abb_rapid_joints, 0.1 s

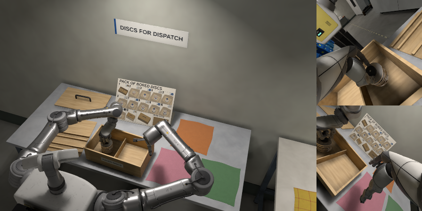R joints 68 74 -52 115 -107 70 -138, 576 -211 232, 0 0 -100, 95 30 0, 104, tips 9 -10 133, 25 112 135, 6 113 135, -11 113 131. L joints 78 29 -68 75 111 -114 -126, 612 97 106, 1 0 -100, 98 -21 1, 19, tips 15 -26 134, 17 -74 136, 7 -48 68, -12 -47 60. Torso joints 689. Base. Camera -433 -581 1539, 70 23 -68, 33 -95 2
T_ROB_R: MoveAbsJ [67.7,73.7,-51.8,114.9,-107.3,69.7,-138.3], vmax, fine, tool0;
T_ROB_R: g_MoveTo 103.7;
T_ROB_R: Set_thumb [8.8,-10.0,133.1];
T_ROB_R: Set_index [24.9,112.2,134.9];
T_ROB_R: Set_middle [6.5,112.7,135.3];
T_ROB_R: Set_ring [-11.4,113.1,131.3];
T_ROB_L: MoveAbsJ [78.4,29.1,-68.3,75.3,111.0,-113.9,-125.6], vmax, fine, tool0;
T_ROB_L: g_MoveTo 19.5;
T_ROB_L: Set_thumb [14.5,-25.7,133.9];
T_ROB_L: Set_index [16.5,-74.3,135.6];
T_ROB_L: Set_middle [7.1,-48.5,67.9];
T_ROB_L: Set_ring [-11.6,-46.7,60.2];
Set_torso [689.3];
Set_base [0.0,0.0,0.0];

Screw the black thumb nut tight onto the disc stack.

T_ROB_R: MoveAbsJ [67.7,73.7,-51.8,115.0,-107.2,69.6,-138.3], vmax, fine, tool0;
T_ROB_L: MoveAbsJ [81.9,27.9,-75.0,78.8,107.3,-116.3,-141.2], vmax, fine, tool0;
T_ROB_L: g_MoveTo 4.4;
T_ROB_L: Set_thumb [14.4,-33.7,132.2];
T_ROB_L: Set_index [17.8,-64.5,133.5];
T_ROB_L: Set_middle [7.1,-48.5,67.8];
T_ROB_L: Set_ring [-11.1,-46.3,60.2];
Set_base [-0.1,0.1,0.0];
